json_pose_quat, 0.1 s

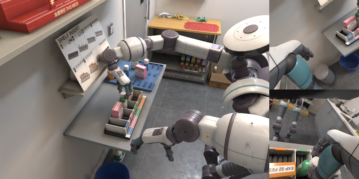R 744 60 158, 1 1 -100, -88 47 0, 38, tips 21 28 153, 31 86 154, 5 88 154. L 438 506 262, 0 0 -100, -100 0 0, 119, tips 22 14 152, 30 -130 154, 6 -130 154. Base. Camera 342 1014 972, 26 -75 -61, -95 -33 0
{"right": {"position": [0.744, 0.060, 0.158], "rotation": [0.006, -0.516, 0.857, 0.004], "gripper": 0.038, "thumb": [0.021, 0.028, 0.153], "index": [0.031, 0.086, 0.154], "middle": [0.005, 0.088, 0.154]}, "left": {"position": [0.438, 0.506, 0.262], "rotation": [0.001, 0.707, -0.707, 0.000], "gripper": 0.119, "thumb": [0.022, 0.014, 0.152], "index": [0.030, -0.130, 0.154], "middle": [0.006, -0.130, 0.154]}, "base": [0.000, 0.000, 0.000]}

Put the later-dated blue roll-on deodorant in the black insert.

{"right": {"position": [0.744, 0.060, 0.169], "thumb": [0.022, 0.028, 0.153], "index": [0.030, 0.087, 0.154]}}
